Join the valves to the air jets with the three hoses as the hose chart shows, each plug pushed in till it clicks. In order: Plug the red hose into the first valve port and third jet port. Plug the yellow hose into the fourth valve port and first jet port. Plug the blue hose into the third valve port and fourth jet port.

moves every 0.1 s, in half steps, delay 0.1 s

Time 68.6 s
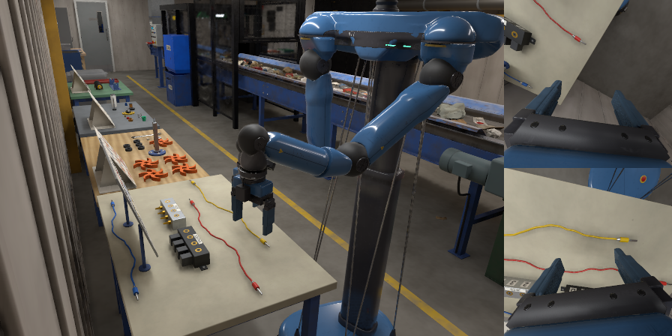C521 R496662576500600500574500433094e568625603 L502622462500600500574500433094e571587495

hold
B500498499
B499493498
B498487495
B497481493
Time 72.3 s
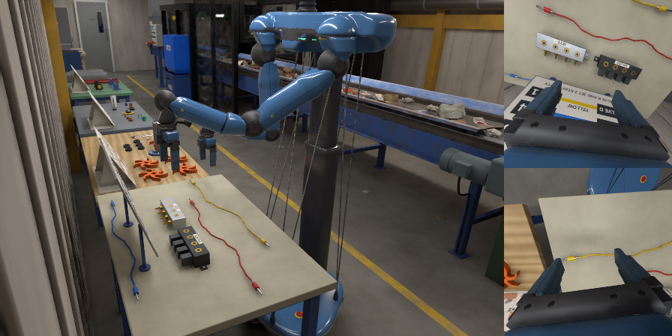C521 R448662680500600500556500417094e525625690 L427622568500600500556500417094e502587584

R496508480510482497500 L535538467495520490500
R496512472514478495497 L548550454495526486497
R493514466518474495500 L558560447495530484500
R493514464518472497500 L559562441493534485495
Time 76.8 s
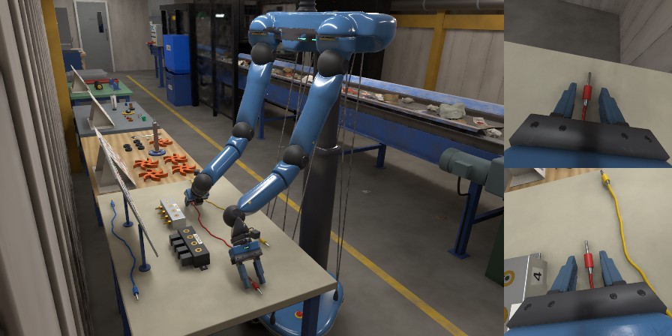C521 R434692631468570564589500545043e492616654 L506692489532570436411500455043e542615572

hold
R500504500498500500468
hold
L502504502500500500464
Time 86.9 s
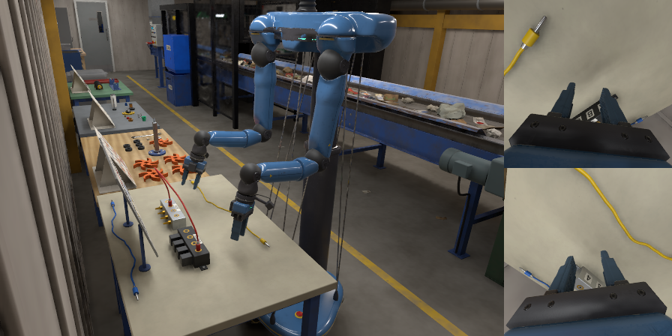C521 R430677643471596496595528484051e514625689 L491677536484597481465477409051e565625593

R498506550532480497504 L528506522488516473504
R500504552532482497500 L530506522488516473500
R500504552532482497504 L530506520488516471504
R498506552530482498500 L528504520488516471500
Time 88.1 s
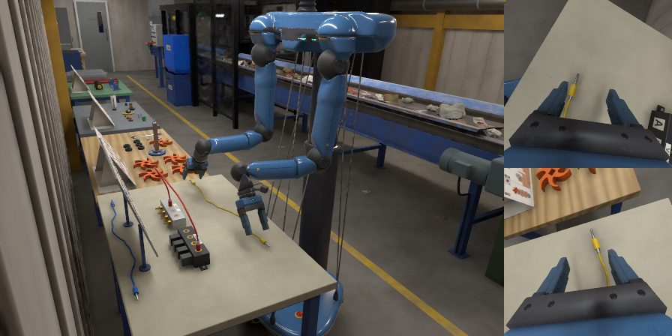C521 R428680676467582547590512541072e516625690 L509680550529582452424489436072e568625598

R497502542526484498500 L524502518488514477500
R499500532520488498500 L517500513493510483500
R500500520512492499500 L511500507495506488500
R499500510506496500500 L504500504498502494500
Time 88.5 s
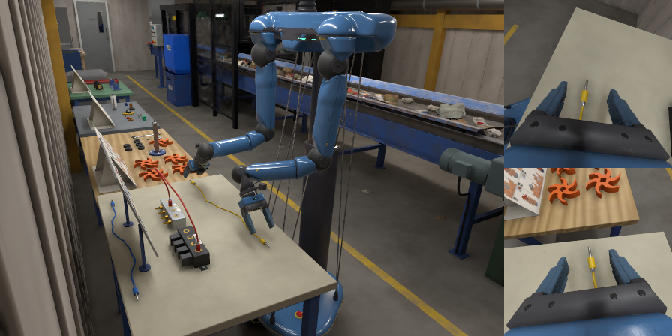C521 R428681686462572559585501553075e518625691 L514681554538572441416499445075e570625599

hold
hold
hold
R500516500500500500478 L500516500500500500478
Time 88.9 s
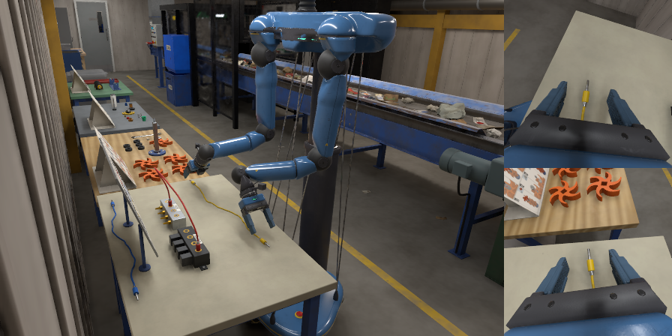C521 R427681687462571560584500554075e518625691 L514681554539571441416500445075e569625599

R500534500500498500468 L500534498500498500468
R500544500 L500544498
R500544500 L500546498
R500534500 L500534500
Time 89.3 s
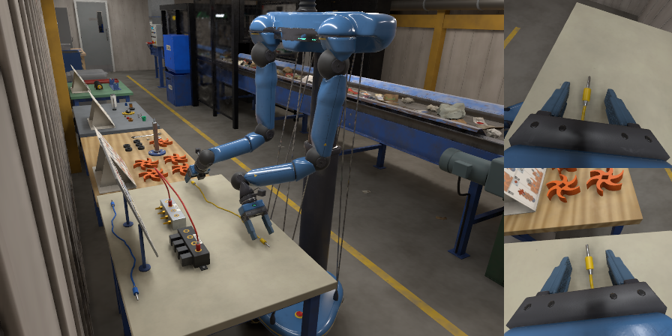C521 R427689687461571559584500555057e517625691 L514689554539571441417500445058e567625598

R500520500 L500520500
R500508500
L500502500
hold
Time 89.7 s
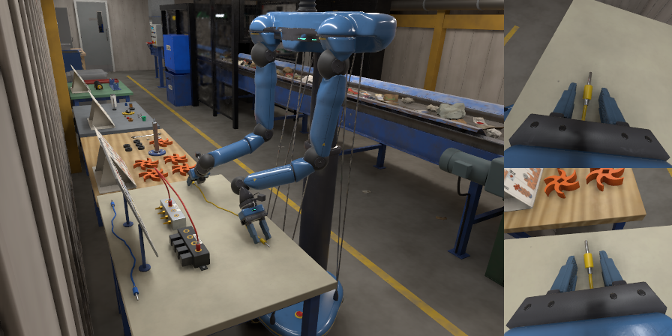C521 R427692687461570559583500555043e516625690 L514692553539571441417500445043e566625598

R500502500500500500460 L500502500500500500460
R500502500500500500460 L500502500500500500460
R500502500500500500460 L500502500500500500460
hold
R500502500500500500463
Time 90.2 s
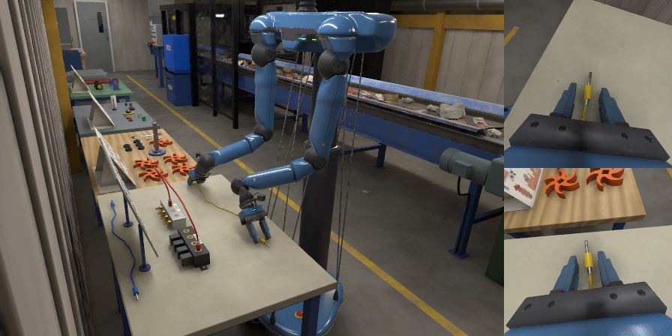C521 R427692687461570560584500555030e516625690 L514692554539570441417500445036e565625598

L502502500502500500472
hold
hold
L502502500500500500500
hold
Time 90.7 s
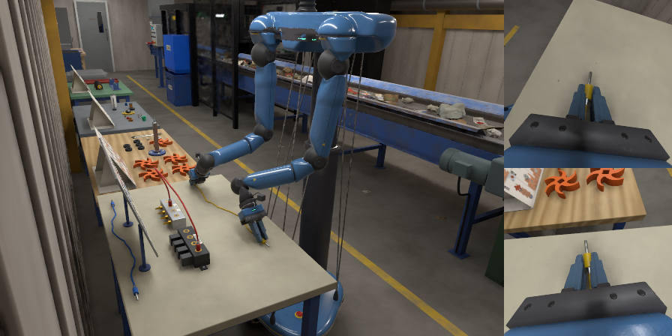C521 R427692687461570559583500555014e516625690 L514692554539571441417500445014e566625598

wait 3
R502494500496502498500 L500494500502498502500
R502482496492504499500 L498482500502496506500
R501464482488508501500 L488466499505494512500
R501452468482512503500 L478452500507490517500
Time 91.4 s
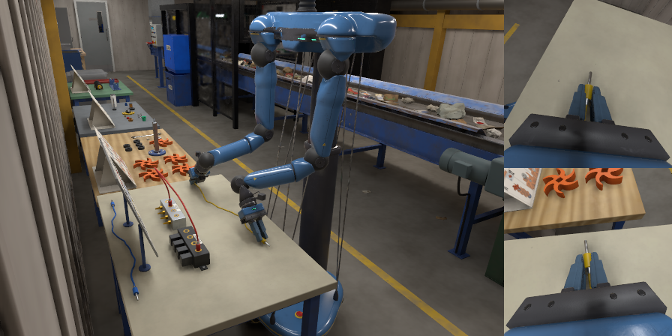C521 R427691686462572558584501554014e517625690 L513691554539572442418499443014e567625598

R502444452474516504500 L468444503510486521500
R503442440470518502500 L460444503512486525500
R501448432470518502500 L456448502512484527500
R502456430470520500500 L456454502512484527500
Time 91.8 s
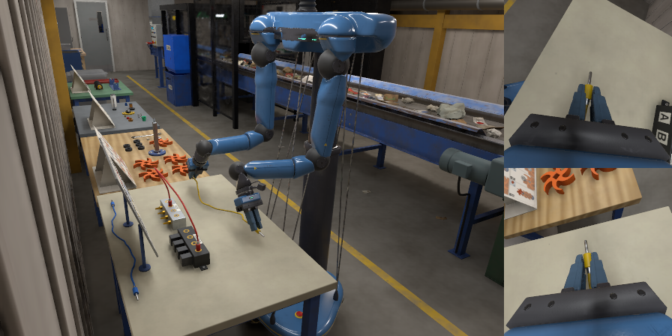C521 R428680678465580550589511545014e516625690 L508681554532580450423492437014e567625598

R504468427470520500500 L452468504512484527500
R504482425468520503500 L452482506514484527500
R506490421468518503500 L450490504514484527500
R506494421468518503500 L448494504512484527500
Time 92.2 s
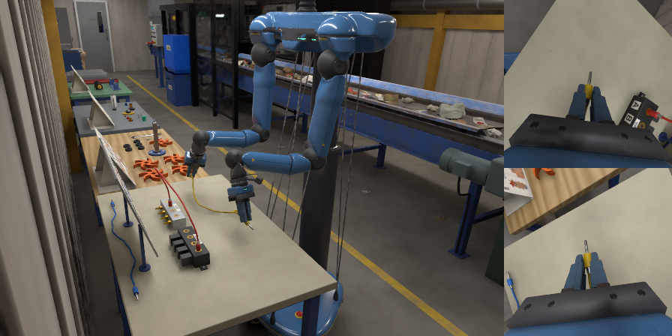C521 R429672660471590533594522525014e511625687 L496672555518591463436482425014e563624596

R506496421470518502500 L450496504512486527500
R506496419470518502500 L448494504512486527500
R508494419468518503500 L448492504512484527500
R506494421468520503500 L450494504512484529500
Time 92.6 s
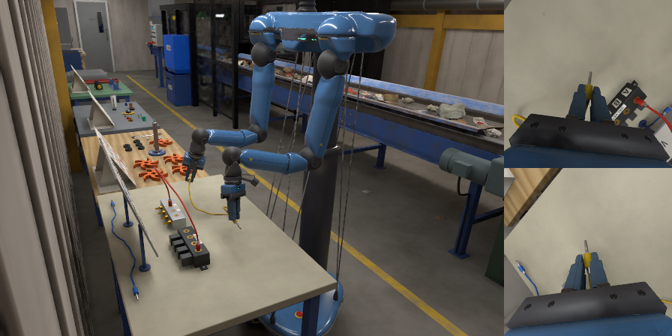C521 R430671642472595515596527506014e508625684 L485670556502596473449478417014e559624595

R504492421468520503500 L450494504512484529500
R506492421468518503500 L448492504512484527500
R506492421468518503500 L448492504514486527500
R506494421468518503500 L450492504514486529500
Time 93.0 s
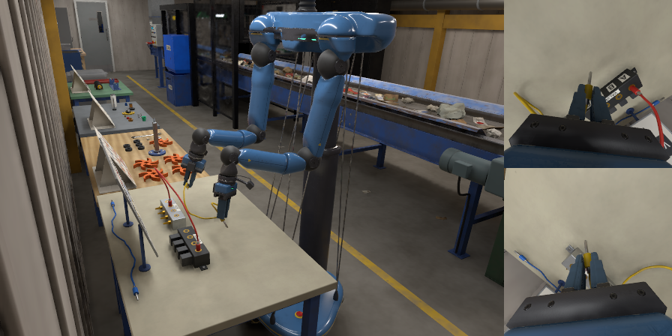C521 R432669625471596497595528484014e506625681 L473669556484597481465477409014e557623593

R506494421468518503500 L450492504512484529500
R504492421470518502500 L448492504512484527500
R504490421470518504500 L448490502512484527500
R504490423468518505500 L448490502512484527500
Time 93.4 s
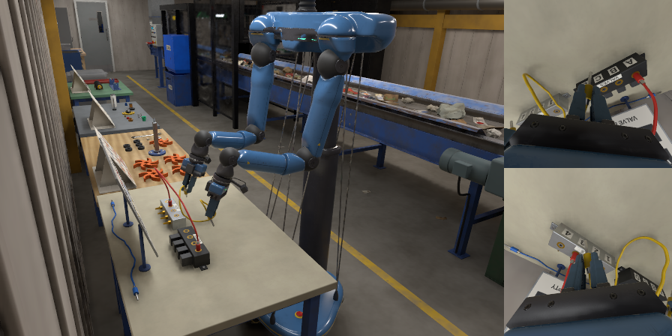C521 R433668607468592479590524464014e505624678 L462668557466593488481481404014e556623592

R502492426468518503500 L450492502512484527500
R501494432468518503500 L454492500512486529500
R494498446468518503500 L459498495512486529500
R485504461468518503500 L465506491512484527500
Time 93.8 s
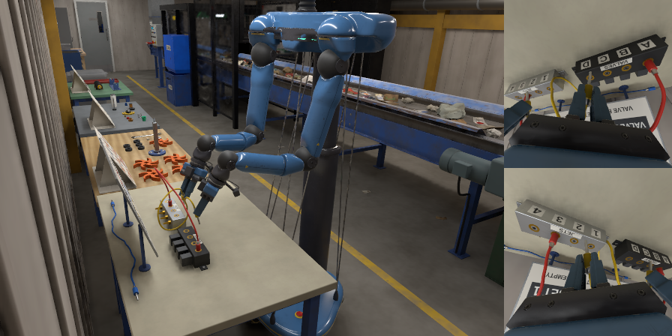C521 R433666590461585463583515447014e504624676 L450666557448585491496488401014e555623592

R478510476470516504500 L471510488512484525500
R475512488474516504500 L477512488510488523500
R480510496480512504500 L483510491508492519500
R488508499488508501500 L490506495505494512500
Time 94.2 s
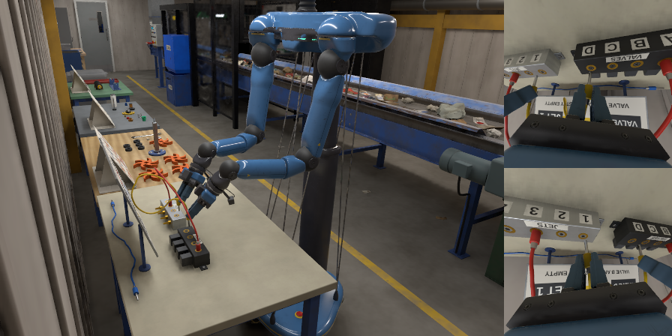C521 R429668584454574451575503434014e504624676 L443668555434574492509497400014e556623591

R494504500494504500500 L496502498502496506500
hold
hold
hold
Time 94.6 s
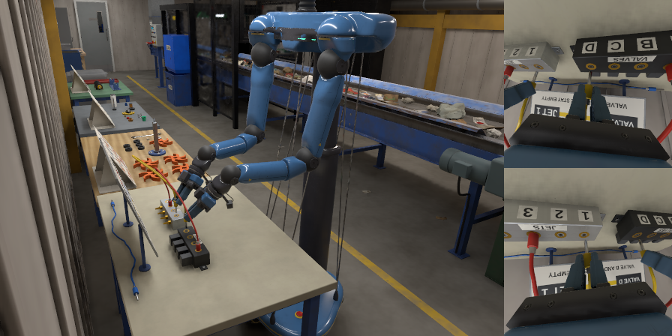C521 R427669584452571449573500431014e505624677 L442669554430571492512500401014e556623591

hold
hold
hold
hold
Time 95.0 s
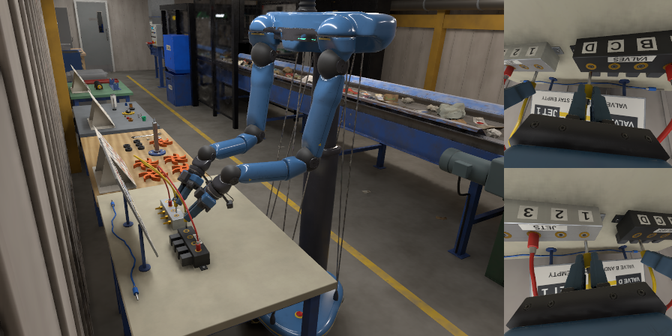C521 R427669584451571449573500431014e505624677 L442669554430571492512500401014e556623591

hold
hold
hold
hold
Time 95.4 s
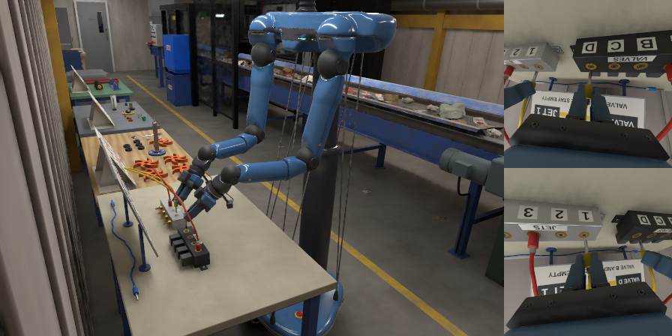C521 R427669584452571449573500431014e505624677 L442669554430571492512500401014e556623591

hold
hold
hold
hold
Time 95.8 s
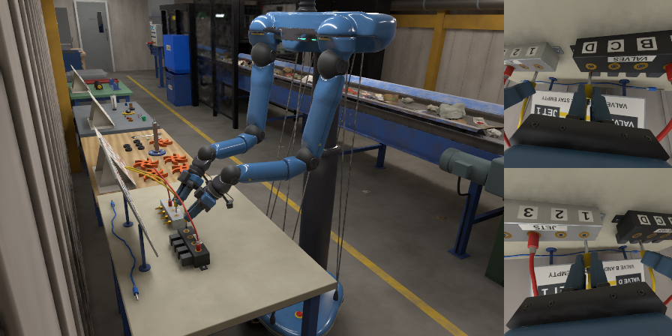C521 R427669584452571449573500431014e505624677 L442669554430571492512500401014e556623591

hold
hold
hold
hold
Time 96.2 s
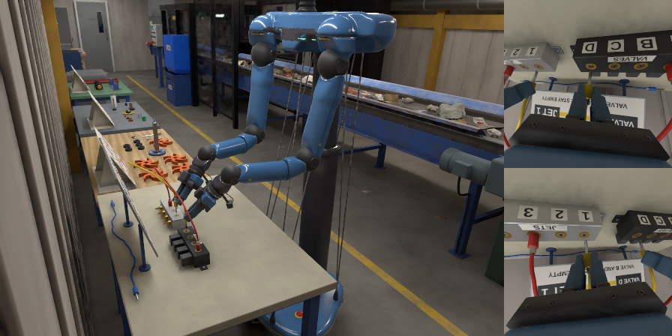C521 R427669584452571449573500431014e505624677 L442669554430571492512500401014e556623591

hold
hold
hold
hold
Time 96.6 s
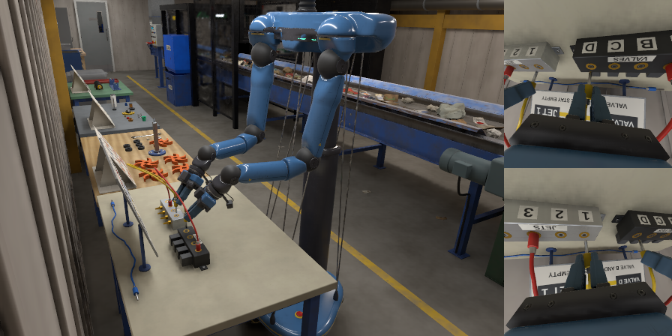C521 R427669584452571449573500431014e505624677 L442669554430571492512500401014e556623591

hold
hold
hold
hold
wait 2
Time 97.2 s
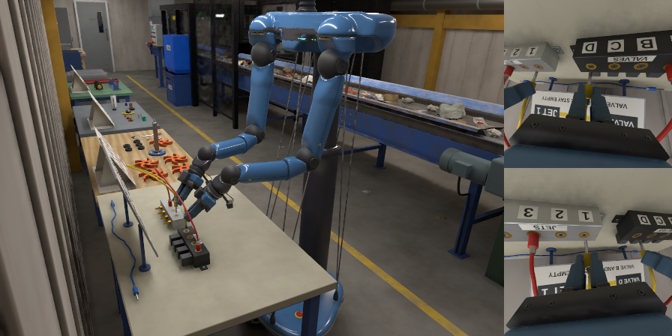C521 R427669584452571449573500431014e505624677 L442669554430571492512500401014e556623591

hold
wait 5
R500504500 L500506500
R500510500 L498512500
R500514500 L498514500
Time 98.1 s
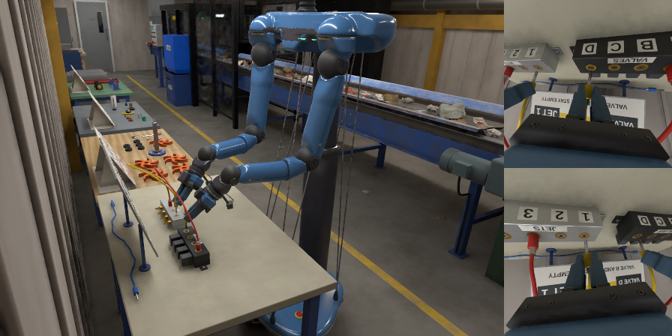C521 R427670584452571449573500431014e505624677 L442669554430571492512500401014e556623591

R498514500 L498514500
R500516502 L500516500
R500516500 L500518502
R500520500 L502520502
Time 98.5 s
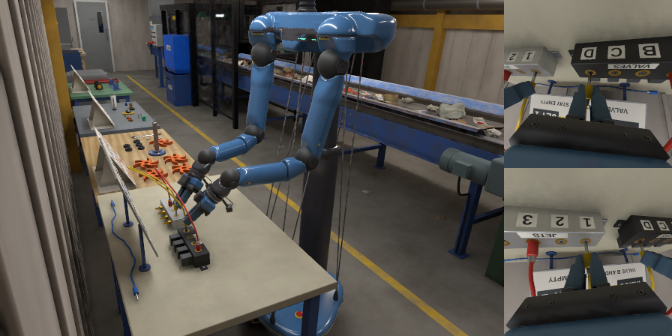C521 R427673584451571449573500431014e504624677 L441673554430571492512500401014e555623591

R500522500 L502522500
R502526500 L502528500
R500534500 L502536500
R500534500 L500534500
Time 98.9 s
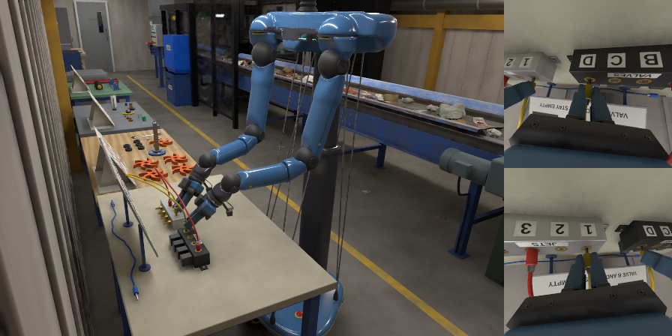C521 R427677584450570448573500431014e504624676 L441677554428569491512500401014e555623591

R500540500 L502542500
R500542500 L500542500
L498534500
R500518500 L500518500
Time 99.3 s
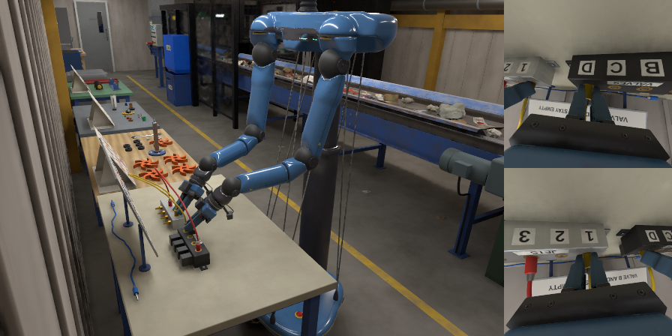C521 R427680584450569447573500431014e504624676 L442680554428569491512500401014e555623591

R500510500 L500510500
R500502500 L500502500
R500494500 L500494500
R500492500 L500492500
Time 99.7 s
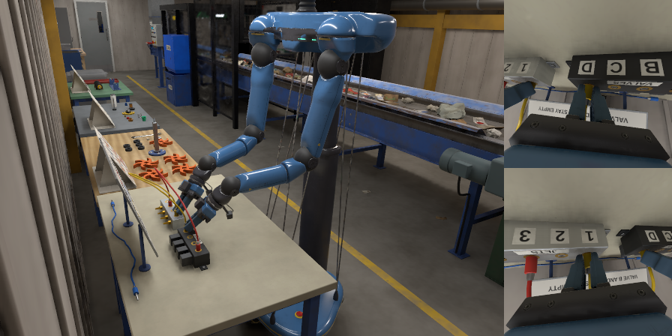C521 R427680584451570448573500431014e504624676 L442680554429570492512500401014e555623591

hold
hold
hold
hold
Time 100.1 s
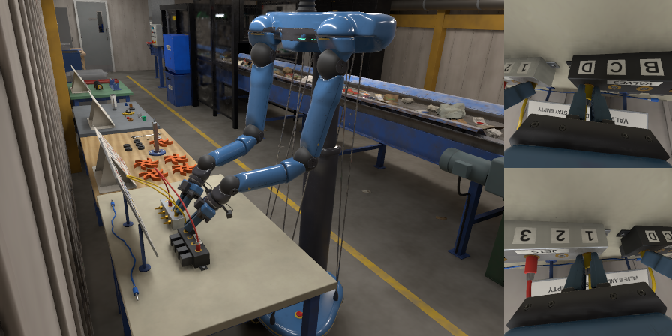C521 R427680584452571449573500431014e504624676 L442680554430571492512500401014e555623591

hold
R502496500 L500496500
R502498500498500502514 L500498500500500502514
R502500500
hold
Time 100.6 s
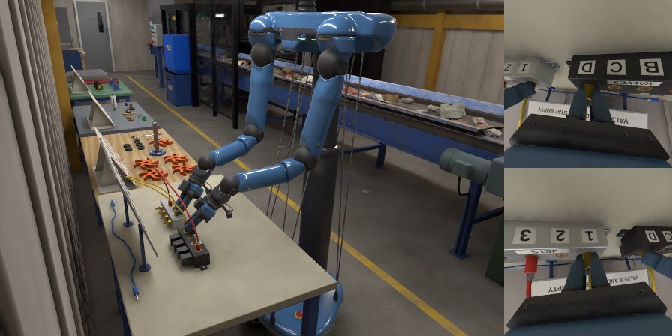C521 R427680584452571449573500431014e504624676 L442680554430571492512500401014e554623591

hold
L504504502
hold
R502500504
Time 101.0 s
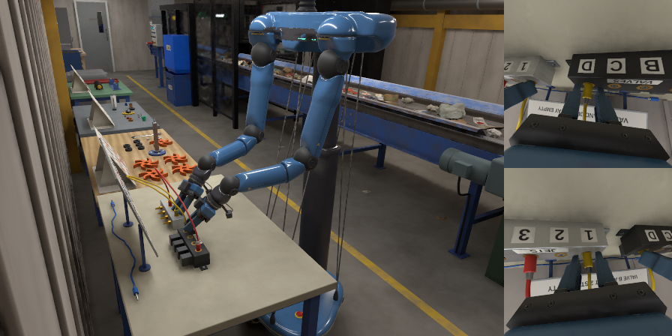C521 R427680584451571449573500431028e504624676 L441679554430571492512500401028e555623591

R507496507502498500500 L508496501498500498500
R513490515 L520490502498502496500
R528482530504496500500 L543484507495506492500
R542478545508492497500 L563478507493510487500
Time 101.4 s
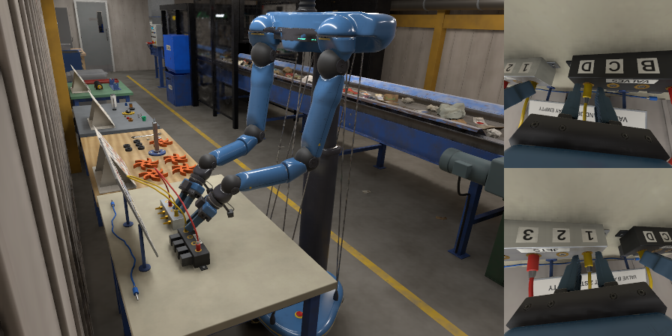C521 R428679585452571449573501432028e505624678 L444678554431572492511499401028e556623591

R551476558510490497500 L579478506490512481500
R548478570512488499500 L587478503486516477503
R528480578516486497500 L580478496484518473500
R505482582516486497503 L569478482484518471505
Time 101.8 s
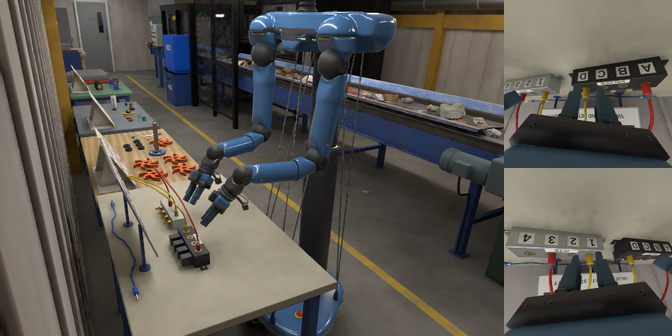C521 R438674598457575451578504438028e514625689 L460673555440580492501491400028e567625596

R485486583516486497500 L558478473486518471500
R473486584516484497504 L552478468486518471500
R471484585516484497500 L549476466484520471500
R471484587516486497504 L552474468484520471505
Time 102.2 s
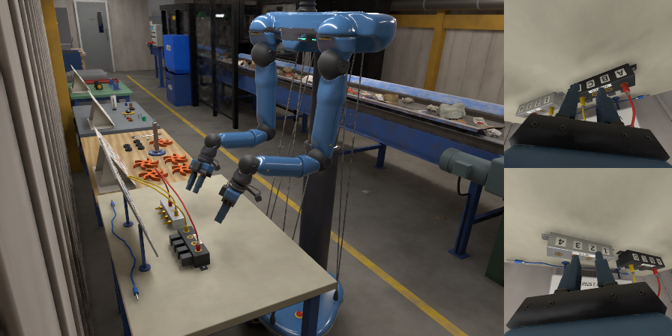C521 R436670616464582455585509448031e519625693 L474668551456589489484481403033e568625596

R471484587516486497500 L552474468484518471500
R471484587516486497500 L549472466484518471500
R469484589518486497500 L549472466486518471500
R467484587518486499503 L549474466486518471504
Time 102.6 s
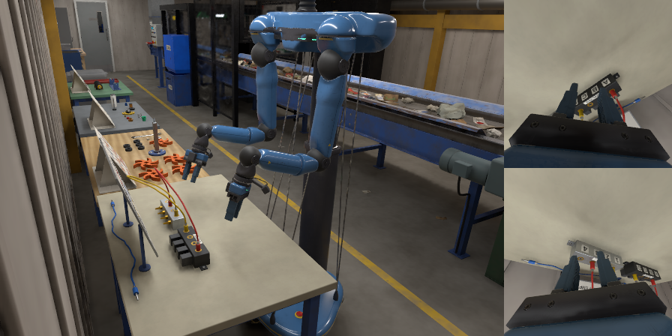C521 R431666635471587461591512460035e519625691 L485662543474595483466474410038e566625594

R465484585516486499500 L549474466484518471500
R458484582516486497500 L549472466484518471500
R444482575518486497500 L549470466484518471500
R429482566518486497500 L549472466484518471500
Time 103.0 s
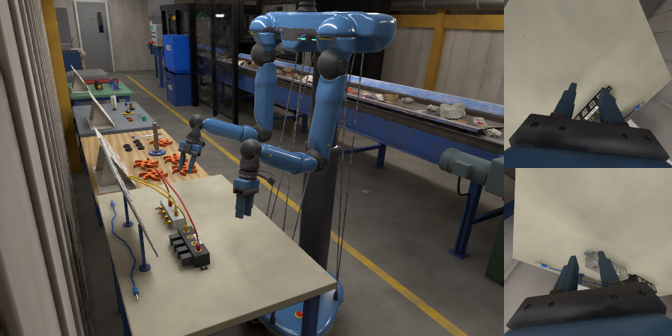C521 R423662654477592468595514472038e513625688 L496656536492596474448474419042e565625593

R416484559516486497500 L547472466484518473500
R410484555516486497500 L547472466486518473500
R410482555516486497500 L547470466486518471500
R412482555516486497500 L547470466484518471500
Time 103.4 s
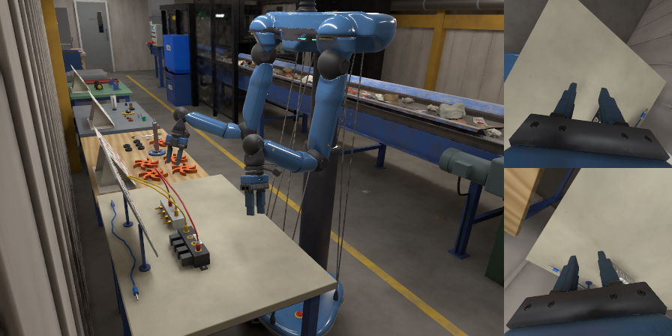C521 R408659665481595476597515483038e493623687 L506651530505593464434476429042e565624593

R412480555516486499500 L547470466484518473500
R412480553516486499500 L550470468484518473500
R412480553516486499500 L548468468484518473500
R412482553516486499500 L545470466484518473500
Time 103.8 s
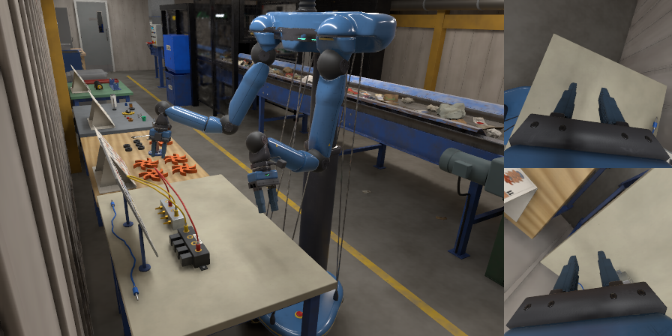C521 R388655678486598486599514496038e471615688 L516644522518586452420484442042e566625593

R414482553514488499500 L546470468486516473500
R423484546514488499500 L540472473486514477500
R443486535510490499500 L528480480489512483500
R464490521506494500500 L519488486493508489500
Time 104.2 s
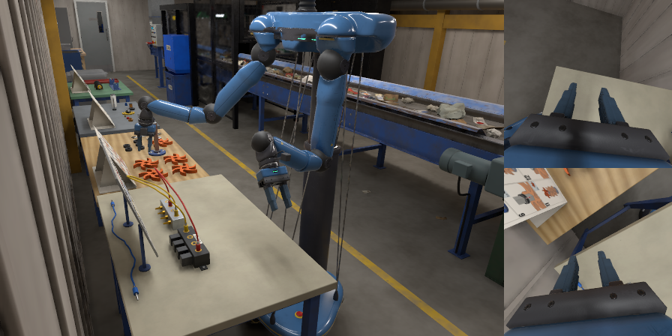C521 R367651690490599496599511509038e453602690 L528637514528574439411497455042e569625595

R485496509 L511492493
R496498502502500502500
L500500500
hold
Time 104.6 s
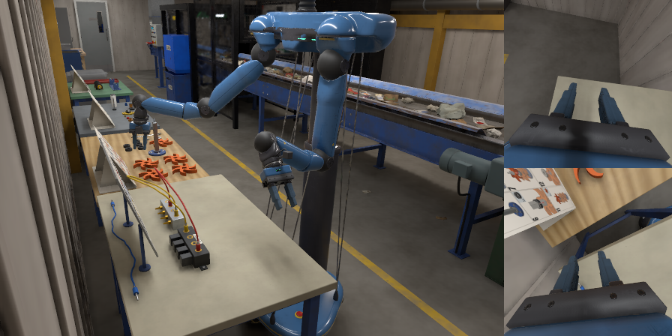C521 R362650693490600499599510512038e448597691 L530635513529571436409500459042e570625596

B500500501
B502498510
B506496525
B511495542
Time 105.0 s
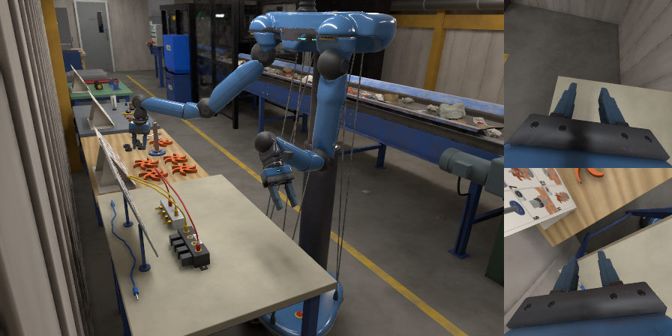C521 R361650691490599499599511513038e447597690 L532635512530571436410500457042e570625596

B514494554
B516492561
B516492562
B514493557
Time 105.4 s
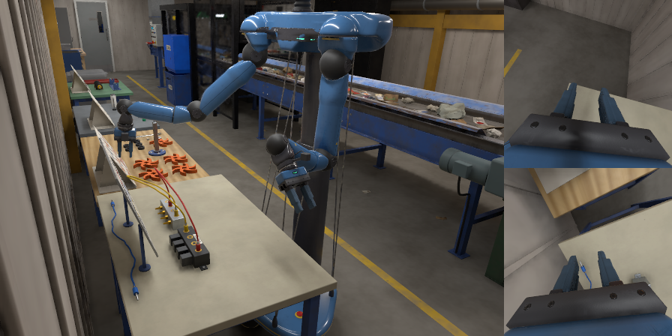C521 R352650658490599497595511528038e437597670 L548635509540571442417500444042e573625598

B511495547
B508496532
B503498515
hold
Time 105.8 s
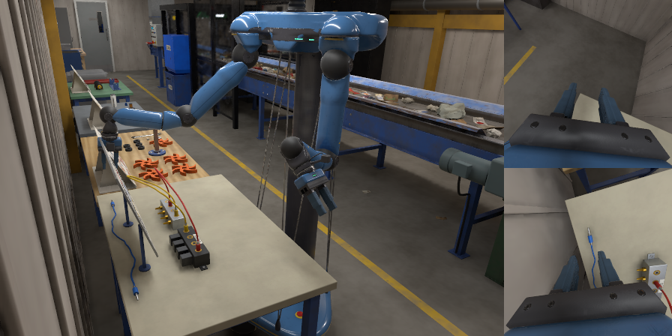C521 R348650627490599496590510542038e430597651 L563635507548571448426500433042e576625599

hold
hold
hold
hold
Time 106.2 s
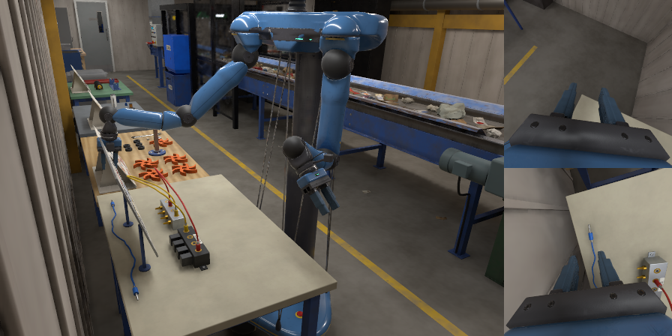C521 R348650626490599496590511542038e430597651 L564635508548571448427500432042e576625599

hold
hold
hold
hold
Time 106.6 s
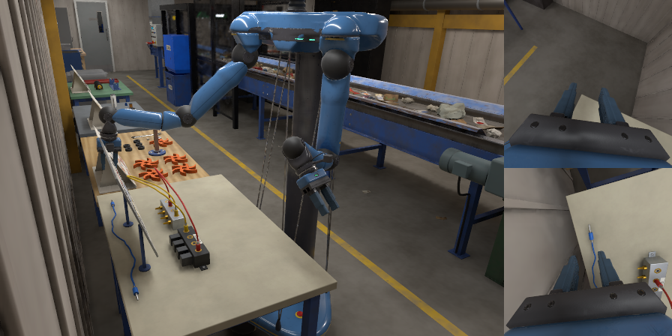C521 R348650626490599496590510542038e430597651 L564635507548571448427500432042e576625599

R500506500e500506500 L500506500e500506500
R500520500e500520500 L500520500e500520500
R500534500e500534500 L500534500e500534500
R500544500e500542500 L500544500e500540502
